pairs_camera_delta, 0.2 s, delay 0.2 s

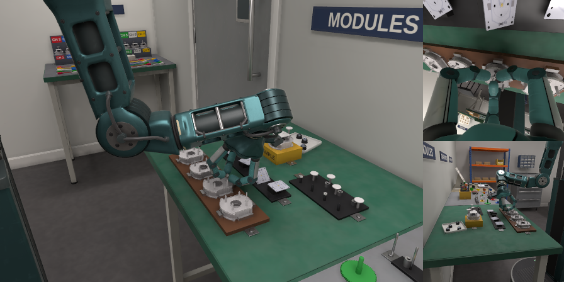R 34 88 747, -36 78 51, -11 51 -86, 13, tips 0 -15 137, 13 7 136, -13 7 136. Base. Camera 429, -2 -91 -42

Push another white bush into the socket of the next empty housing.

position x=+0 y=+1 z=+0 rotation rx=-0.1 ry=+0.0 rz=+0.1 grip=-6 thumb thumb_x=+0 thumb_y=+5 thumb_z=+0 index index_x=-4 index_y=-2 index_z=+0 middle middle_x=+4 middle_y=-2 middle_z=+0
